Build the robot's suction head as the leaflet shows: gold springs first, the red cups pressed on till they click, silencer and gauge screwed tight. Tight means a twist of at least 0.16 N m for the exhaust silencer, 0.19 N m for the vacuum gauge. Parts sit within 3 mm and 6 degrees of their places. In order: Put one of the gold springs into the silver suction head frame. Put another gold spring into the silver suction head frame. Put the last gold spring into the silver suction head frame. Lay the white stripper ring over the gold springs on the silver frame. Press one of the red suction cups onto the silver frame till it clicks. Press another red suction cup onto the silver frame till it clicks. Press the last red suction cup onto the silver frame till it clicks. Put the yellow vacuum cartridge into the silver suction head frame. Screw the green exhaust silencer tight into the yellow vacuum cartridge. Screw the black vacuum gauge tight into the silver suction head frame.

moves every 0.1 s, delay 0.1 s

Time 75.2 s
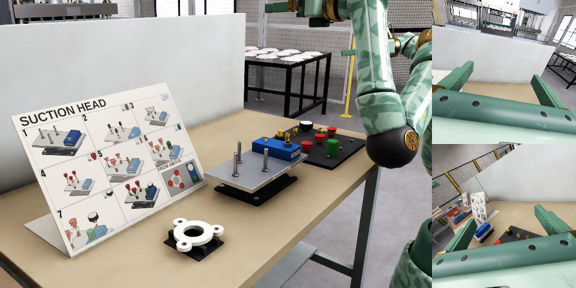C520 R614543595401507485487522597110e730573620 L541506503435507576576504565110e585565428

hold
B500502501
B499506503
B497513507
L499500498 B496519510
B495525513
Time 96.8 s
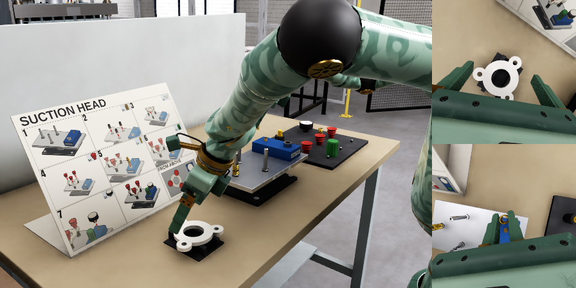C520 R527585519457589512526500597016e613556546 L485605426460591513532500595110e531510367

R476493453500484501500
R478496458500486501500
R483498468500489501500
R489500479500492501500
R495500489
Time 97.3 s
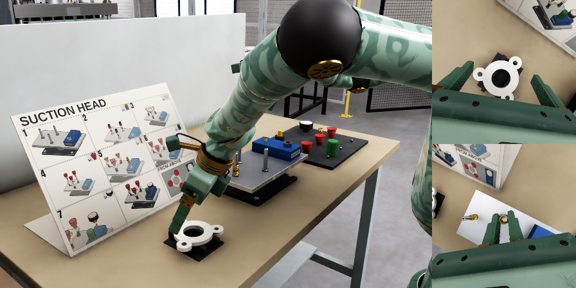C520 R515583497456590500500500600016e601552531 L485605426460591513532500595110e531510367

hold
hold
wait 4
R501499501
hold
hold
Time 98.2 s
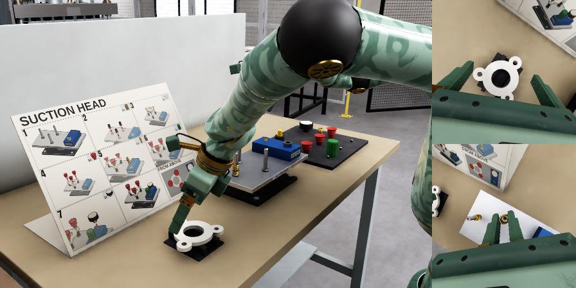C520 R514583495455589499498500600016e600552529 L485605426460591513532500595110e531510367

hold
R500501499
R500503499
R500505500
R501507500
R501512500
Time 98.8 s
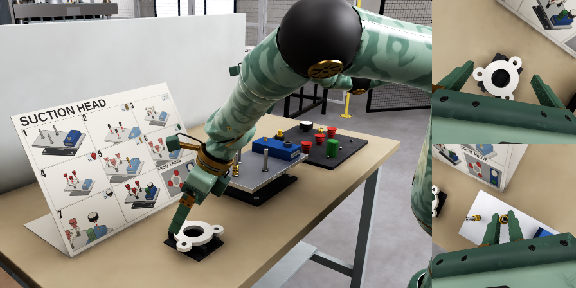C520 R514585495455589499498500600016e600553529 L485605426460591513532500595110e531510367

R501516499
R500520500e504514497
R500521500
R500520500
R501516500
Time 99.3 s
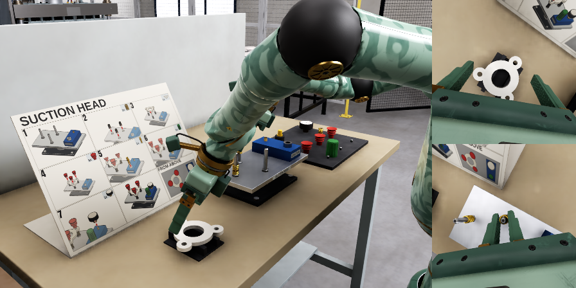C520 R514595495455589499498500600016e602558528 L485605426460591513532500595110e531510367

R501510500
R500505500500500500520
hold
R501501500
hold
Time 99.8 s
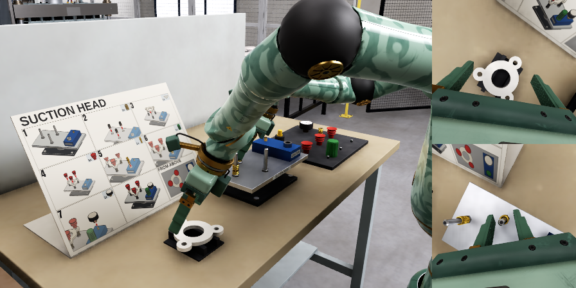C520 R514599495455589500498500600036e603560527 L485605426460591513532500595110e531510367

hold
hold
R501491499
R501482500
R501472501
R502465502
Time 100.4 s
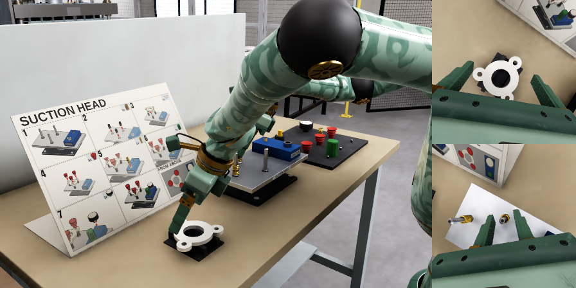C520 R514595495455589500498500600036e602559528 L485605426460591513532500595110e531510367

R507466508500501500500
R514471516500503500500
R522483526500505500500
R529493534500507499500
R533500539499508499500
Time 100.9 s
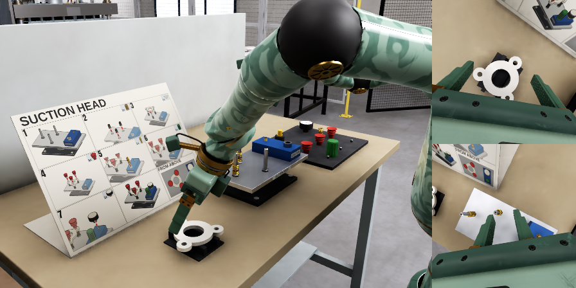C520 R522580504455589502504500600036e607554540 L485605426460591513532500595110e531510367

R535503541499508499500
R536505543500509499500
R537507542500509499500e536507528
R537508542500508498500e537507526
R536508542500508498500e539505524
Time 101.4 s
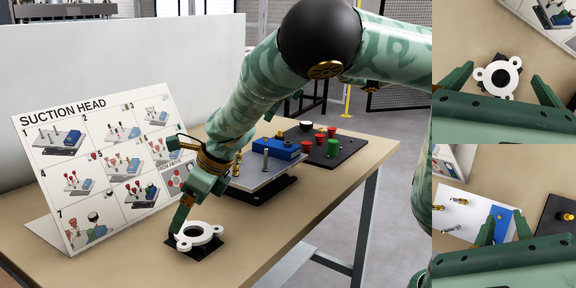C520 R540581526456589508519500598036e625558557 L485605426460591513532500595110e531510367

R536509543500509499500
R536509542500509499500
R536511541500508499500
R535511541500508499500
R535511541500509499500
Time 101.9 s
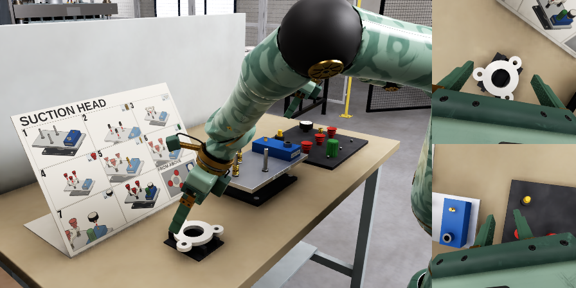C520 R558586547458590514533500594036e644559566 L486605426460591513532500595110e531510367

R535511541500509499500
R535513541500508500500
R535514540500508500500e542498503
R535514540500508499500
R534514540500508499500
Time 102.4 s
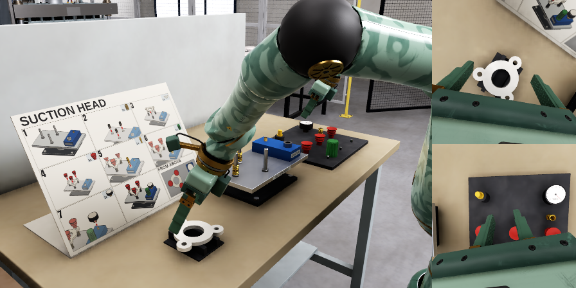C520 R576593570461590521548500588036e667557571 L486605426460591513532500595110e531510367

R532513537500508500500
R529513533500507500500
R523510526500505500500
R516506517500504500500
R508503509
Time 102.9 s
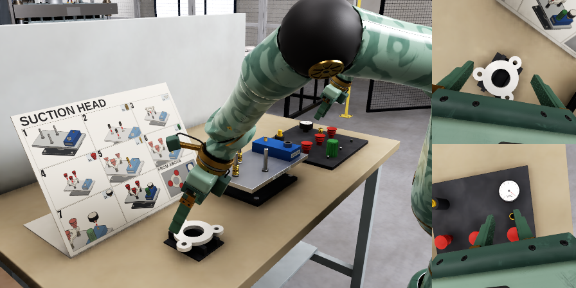C520 R592600589465590525558501581036e684552571 L486605426460591513532500595110e531510367

hold
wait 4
R500500499
hold
hold
hold
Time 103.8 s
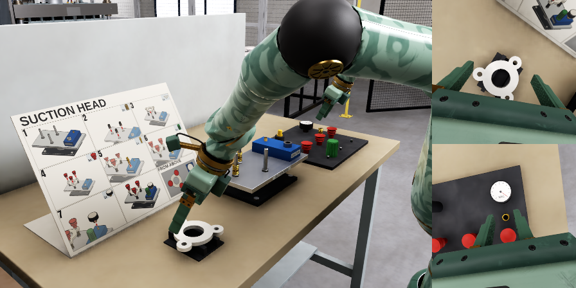C520 R594601591465590526560500580036e685551571 L486605426460591513532500595110e531510367

R500505499
R500510499
R500516499
R500519499
R500519499
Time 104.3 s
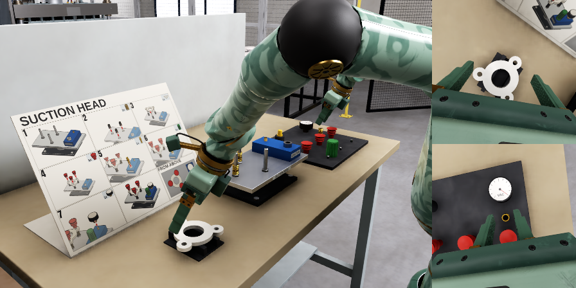C520 R594607590466590525560500580036e685554570 L486605426460591513532500595110e531510367

R501516500
R501512500
R500507500
R500502499
hold
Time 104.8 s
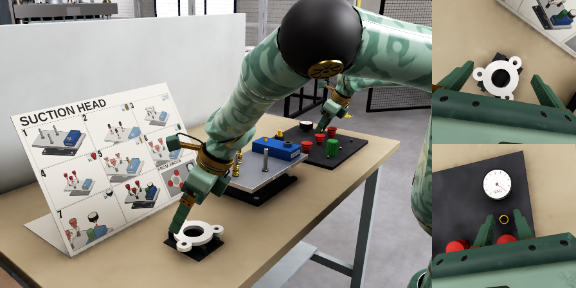C520 R594613591466590525560500580036e684556569 L486605426460591513532500595110e531510367

hold
R500500500500500500476
hold
hold
hold
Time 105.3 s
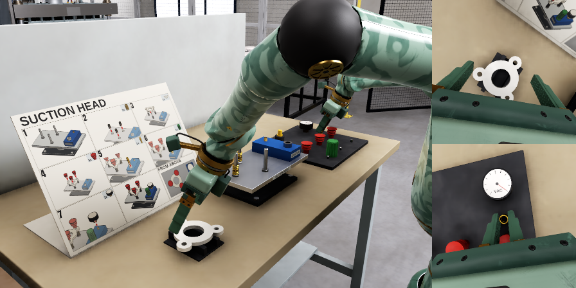C520 R594613590466590526560500580016e684556569 L486605426460591513532500595110e531510367

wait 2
R501493500
R500486499
R498479497500499500500
R496475493
R491474484500497500500
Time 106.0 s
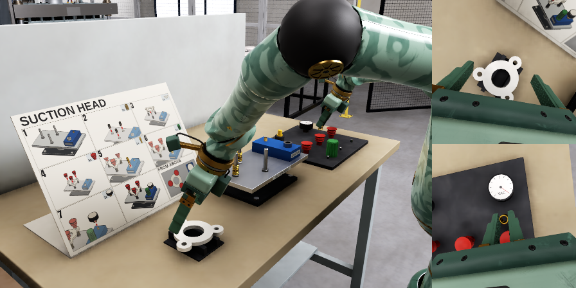C520 R593605589465590525559500580016e684554570 L486605426460591513532500595110e531510367

R486476475500495500500
R480480466500493500500
R475484460500492500500
R474486457500491499500
R474487456500491500500
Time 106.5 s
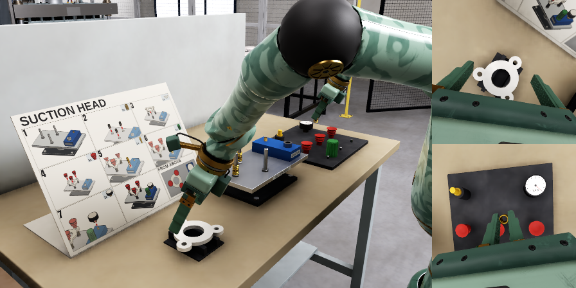C520 R582595570463590521548500588016e673556571 L486605426460591513532500595110e531510367

R474488455500491500500
R474488455499491500500
R473489455499490500500
R473490455500490500500
R474491455500491500500e458506488
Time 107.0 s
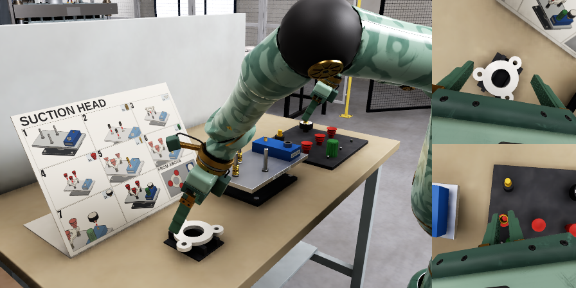C520 R567589546460590514532500595016e652559568 L485605426460591513532500595110e531510367

R474491455500491500500
R474492454500491501500
R474492454500491501500
R474493455500491500500
R474494455499491500500e462500476
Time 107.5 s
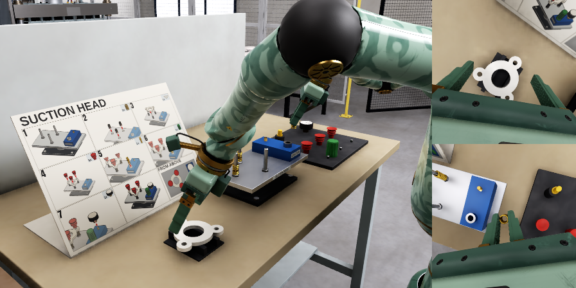C520 R554585523458590508517499598016e634560561 L486605426460591513532500595110e531510367

R473495454499490501500e464502473
R473495454500490501500e466500471
R474496454500491501500e468498469
R475497455500491501500e471498468
R476498458500491501500e474499468
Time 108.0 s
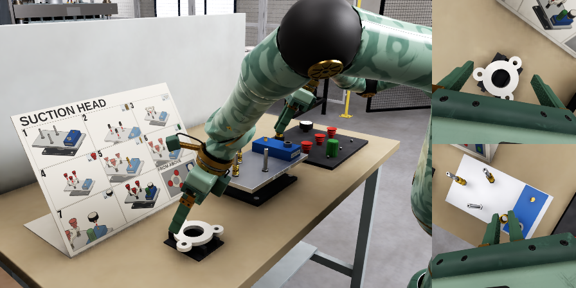C520 R540583498458591500500500600016e614559546 L485605426460591513532500595110e531510367

R478498463499492501500
R483498472499494501500
R489499481500496501500
R495499491
R499499497
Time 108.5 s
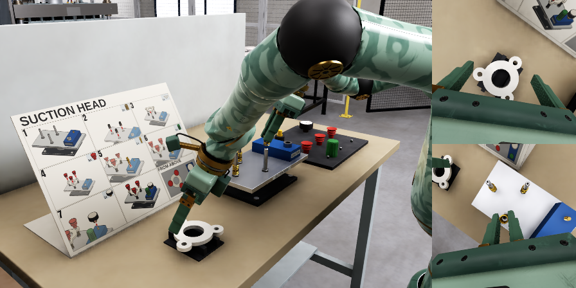C520 R530582482457590495488500599016e603557531 L485605426460591513532500595110e531510367

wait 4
R501500501
hold
hold
hold
R500501500 L502500497
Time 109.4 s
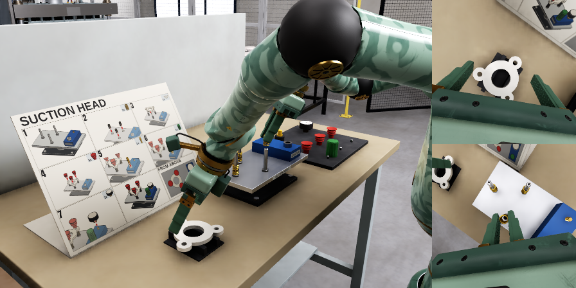C520 R530582482457590495488500599016e603557531 L485605426460591513532500595110e531510367

R500502500 L503502494
R501505500 L504504493
R501508500 L504507493500501500500
R501512500 L503511494
R501516500 L501513496
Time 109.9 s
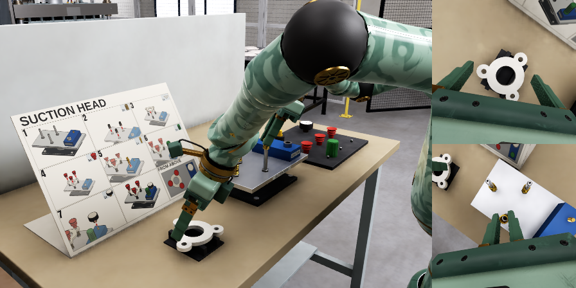C520 R530586482457590495488500599016e604559531 L487608423461591514533500594110e532511365

R500519500 L501513499
R500521500 L501511501
R501520500 L501507500
R501517500 L500504499500500500480
R500510500 L500502499
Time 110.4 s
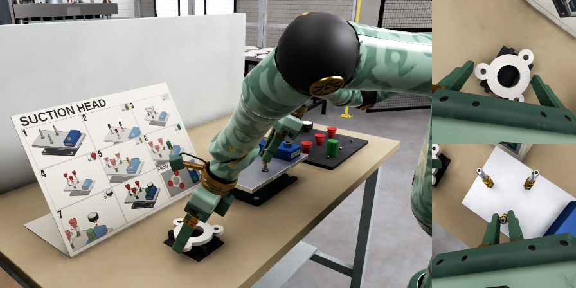C520 R531596482457590495488500599016e606564530 L487614422461591514533500594110e530514366

R500505500500500500520
R501502500
hold
hold
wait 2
R500492500 L501494500
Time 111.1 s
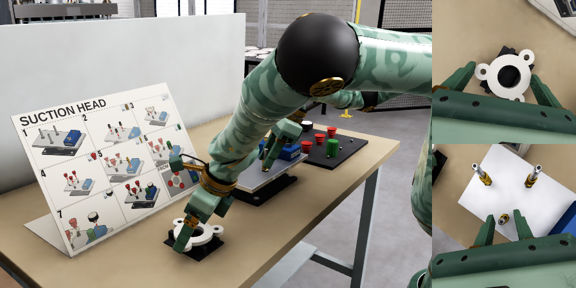C520 R531599482457590495488500599036e607566530 L487614422461591514533500594103e530515366

R500483500 L501486500
R502474501e495490501 L502477503
R504468504500501500500 L505471507500501500500
R508471512500503500500 L509468516500503500500
R514479522500506500500 L513469524500504499500
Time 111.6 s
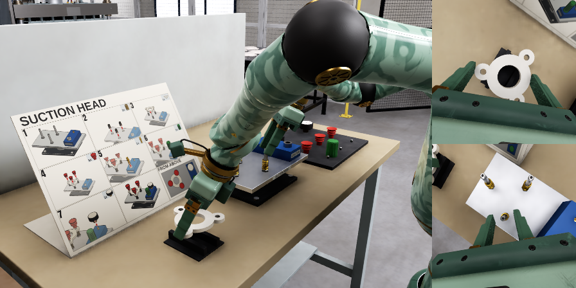C520 R531587483457590496489500599036e606560533 L489603424461591514534500594103e533508364

R521491533500509500500 L518470533500505499500
R525500541500510499518 L521471539500507500500
R528506544500511499500e529506531 L523473541500507500500
R529509545500512500500e533508530 L523475542500507500500
R529511546500512500500e536507529 L524480543500507500500
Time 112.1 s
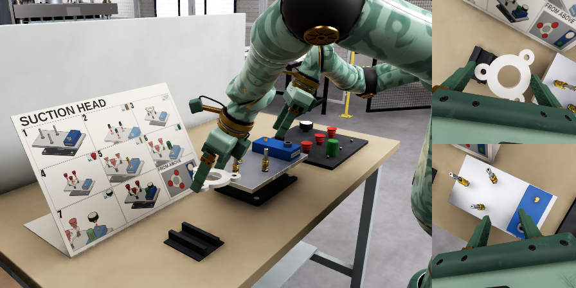C520 R544584503456590503507500600054e619561549 L498588444463591518545500590103e531497376

R529513546500512499500e537506526 L525486544500508500500
R529514546500512499500e539506523 L525492546500508499500e495498535
R529514545500512499500 L525497546501508499500e493507534
R529516544500512500500 L524501543501508500500e495506534
R528517543501512500500 L522502539501507500500e496508531
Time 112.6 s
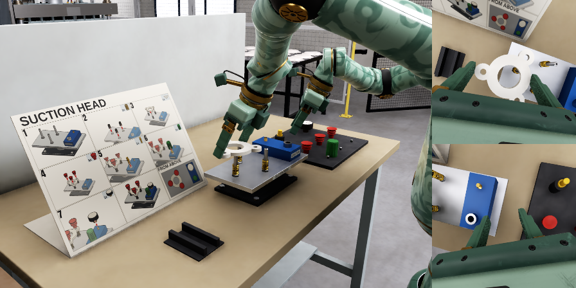C520 R559591528458590512529501596054e640564562 L511583468466591523557500582103e529496396

R526516541501511499500 L517503530501505500500e495514522
R523514536500510499500 L510504519501503500500e494518512
R518512527500507500500 L505503509e495514503
R513508518500505500500
R507504509
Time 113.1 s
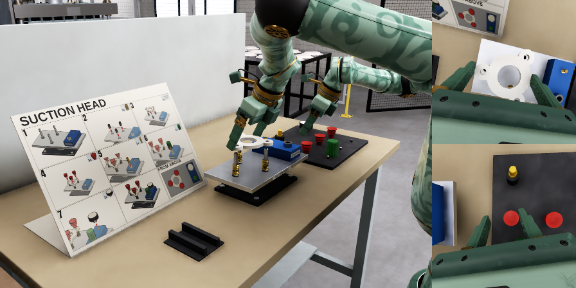C520 R571599547461590519545500589054e657564566 L517585480468591526562500578103e526502402

L500499499500501500500
hold
hold
hold
hold
R500504499 L500501500
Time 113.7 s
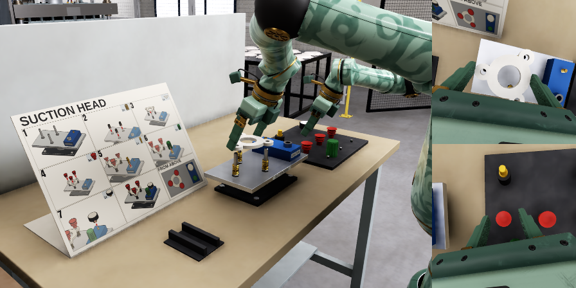C520 R572600549462590520546500589054e657564567 L517585480468591526563500578103e526502402

R499510497 L500502501
R499516496 L500504501
R499519497 L500505501
R500519498 L500508501500501500500e497509500
R501517499 L500510500e496512500
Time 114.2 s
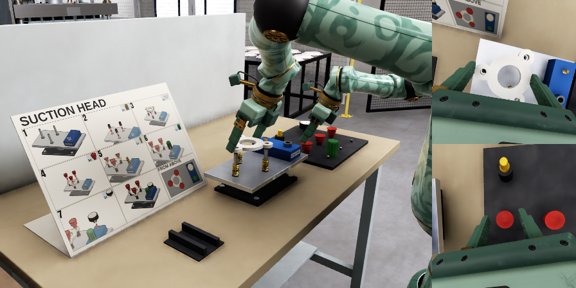C520 R571607547462590520546500589054e658568564 L517587481468591526563500578103e526505403

R501512500 L500511500e498512501
R500507499500500501460 L500511500
R500503499500500501460 L500512500
R500500500500500500460 L500510500
R501499500501500500490 L500507500e498508499
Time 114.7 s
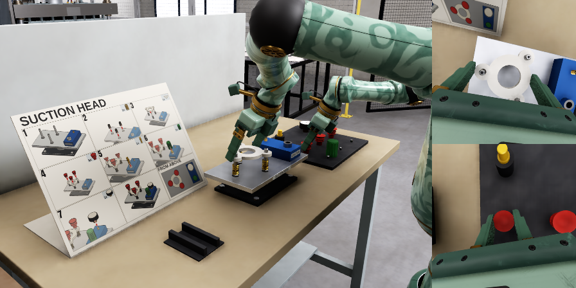C520 R571612547461590520546501589033e659570563 L517593481468591526564500577103e525509404

R501499500500500500490 L500504500500500500514
R500500500500500500490
L501500500
L501500499
hold
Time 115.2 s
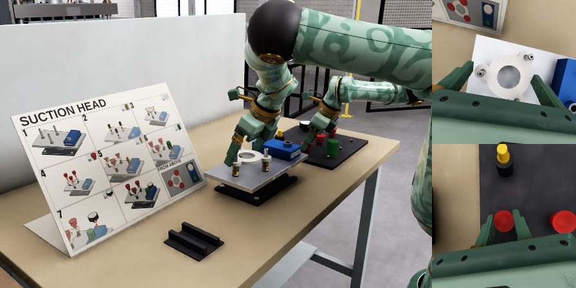C520 R571612547461590520546500589033e659570563 L517595481468591526564500577110e524511404

hold
hold
R501493499 L500492500
R500485499 L500484498
R499476498 L496478494500499500500
R497471495500499500500 L491476488500497500500
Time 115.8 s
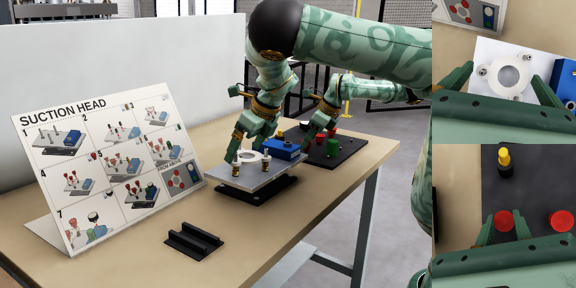C520 R571608547461590520546500589033e657568565 L516591480468591526563500577110e525508402

R490470488500497500500 L483479478500494500500
R482473479500495499500 L476485470500493500500
R474477469500492499500 L471491464500491499500e502501467
R468481463500490500500 L467495460499490499500e503503464
R466484460500490501500 L466498458499490500500
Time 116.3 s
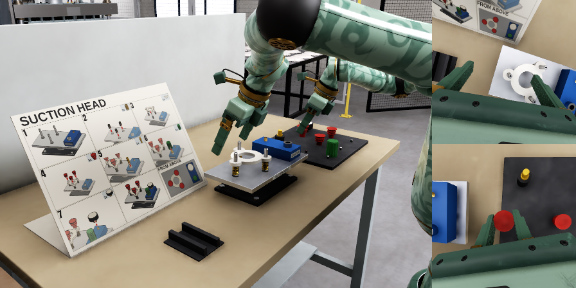C520 R564595538460590517539500592033e645564564 L506583468466591523554499584110e526505389

R466485459500490501500 L467500458499490500500e507496472
R466485458500490500500 L467502458499489500500
R465486458500489500500e459495473 L467502459500489500500
R465489458500489501500e463497470 L469504462500491500500
R465490458500489501500e465495469 L473504466499492500500
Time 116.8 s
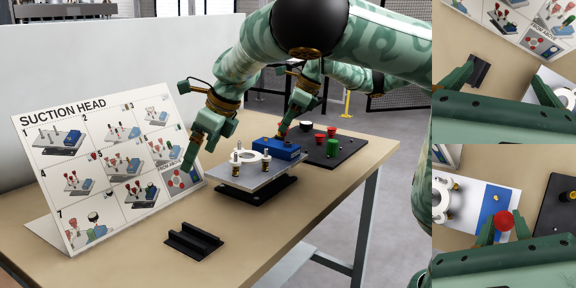C520 R545587516458590509521500598033e622561552 L488583445463592515537500593110e529506373

R465491458500489501500e467493467 L480503474499493500500
R465492458499490501500e469492464 L487502483500495500500
R464492458499490501500 L493501491
R465493459500489502500
R467494461500490502500
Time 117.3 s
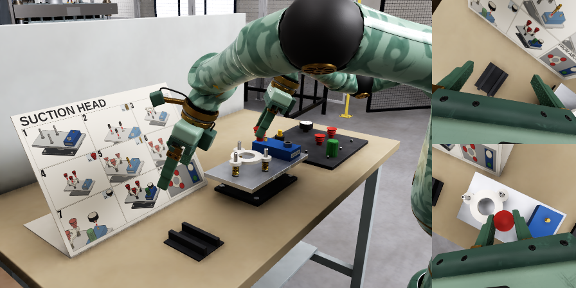C520 R523582490458591499499500600033e601555528 L479585432462592511527500596110e531508367

R470496465500491502500
R477498473500493501500
R485500481499495501500
R492500491
hold
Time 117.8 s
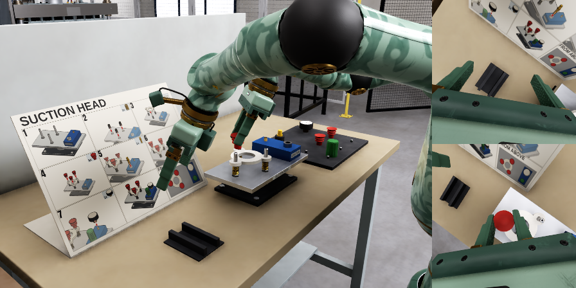C520 R511582474458590494485500599033e594549514 L479585432462592511527500596110e531508367

hold
hold
R501502500
R501503500
R500505500
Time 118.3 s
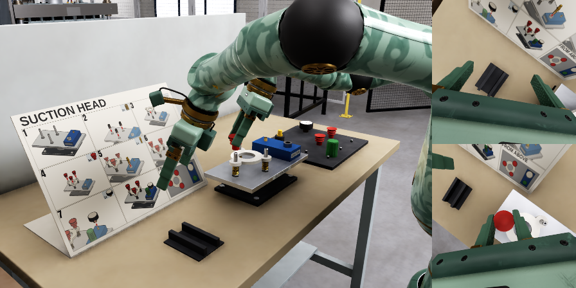C520 R511582474457590493485500599033e594550514 L479585432462592511527500596110e531508367

R500507500
R501508500
R501508500
R501507500
R500507500
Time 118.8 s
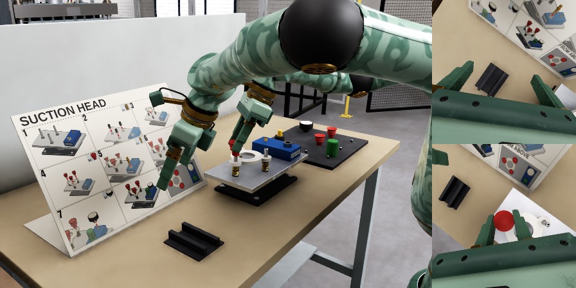C520 R511586474457590493485500599033e595552514 L479585432462592511527500596110e531508367

R500506500
R501506500
hold
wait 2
R501503500
R501499500
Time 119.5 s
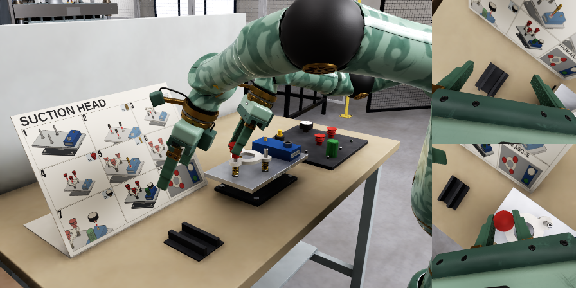C520 R511587474456590493485500599033e595552514 L479585432462592511527500596110e531508367

hold
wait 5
R501498500
hold
hold
R501498500501500500521
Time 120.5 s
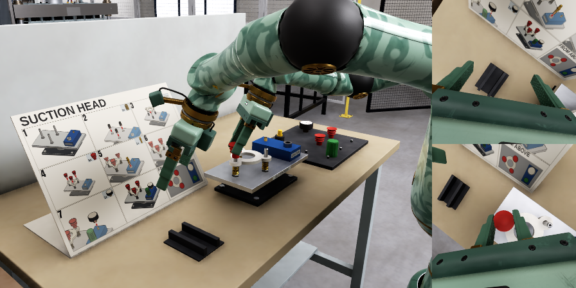C520 R511587474457590493485501599033e595552514 L478585432462592511527500596110e531508367

hold
hold
hold
hold
hold
R501492500
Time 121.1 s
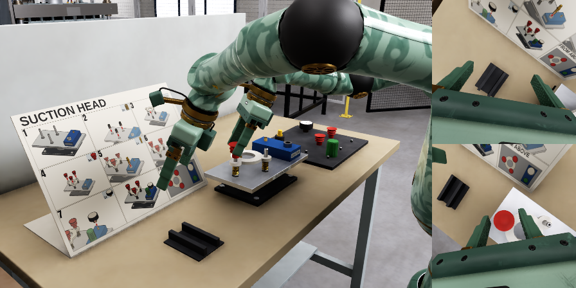C520 R511587474457590494485500599054e595552514 L479585432462592511527500596110e531508367

R502485501
R507481507500502500500
R512481514500504500500
R520486523500506500500
R527493532500508500500
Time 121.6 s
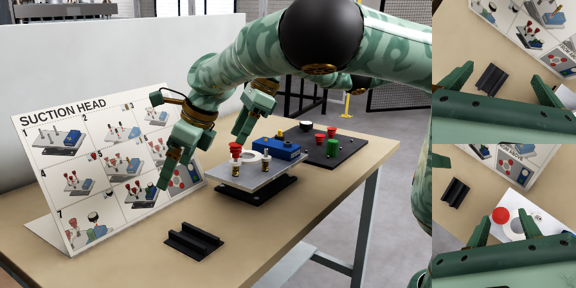C520 R513579477457590495488500599054e595550518 L479585432462592511527500596110e531508367

R531500538500510499500
R534504540500511499500
R535506541500511499500e526513536
R535507541500511499500
R535508541500511499500
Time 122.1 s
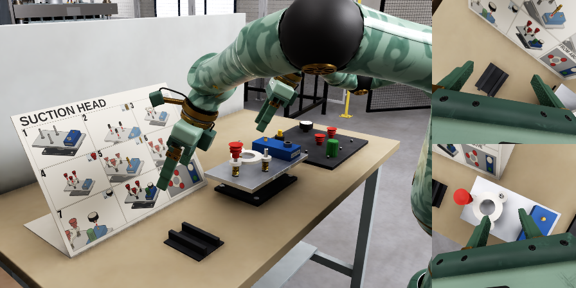C520 R530579497456590503506500600054e606556538 L479585432462592511527500596110e531508367

R535509541500511499500
R535509541500511499500
R535510541500511498500e536506526
R535511541500511498500
R535512540500511499500
